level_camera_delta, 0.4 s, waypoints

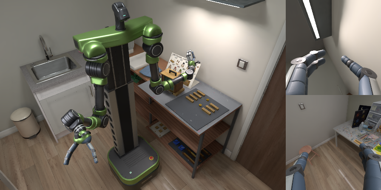R -341 873 574, 3 50 -86, -100 0 -3, 126, tips 0 -75 146, 12 74 147, -12 74 147. L 419 893 1731, -3 -70 71, 65 53 55, 39, tips 0 29 146, 12 -28 147, -12 -27 147. Base. Camera 1331, -2 63 78, 100 4 0

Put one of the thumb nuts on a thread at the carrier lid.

R500500500500500500500i500500500m500500500 L588507436532522544501t500500500i500500500m500500500 B500500500
